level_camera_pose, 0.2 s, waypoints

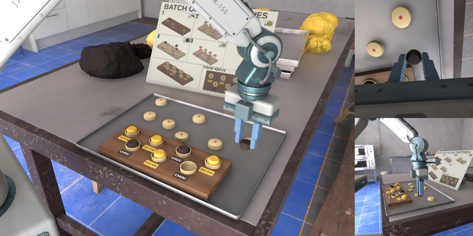R 160 412 578, 1 100 0, 78 0 -62, 28. Base. Camera 477, 0 52 85, 100 0 0
R540603394501600500578500438028 B500500500

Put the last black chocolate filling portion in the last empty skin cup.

R528601390500600500578500438027
